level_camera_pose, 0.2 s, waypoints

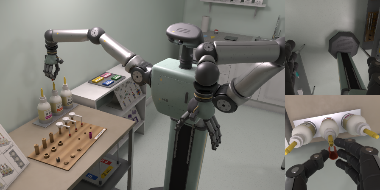R -554 652 1556, -5 100 -6, -47 -7 -88, 13, tips 0 -15 145, 23 12 146, 0 16 147, -23 12 146. L 218 520 758, 0 100 0, -83 0 56, 126, tips 0 76 145, 23 -74 147, 0 -74 147, -23 -74 147. Base. Camera 940, 2 44 90, 100 -5 0
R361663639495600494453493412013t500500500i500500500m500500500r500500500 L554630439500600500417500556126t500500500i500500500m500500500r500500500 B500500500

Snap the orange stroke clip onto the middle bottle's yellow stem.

R362666639495600493449492414000t500503499m500495498 L555630440500600500417500556126
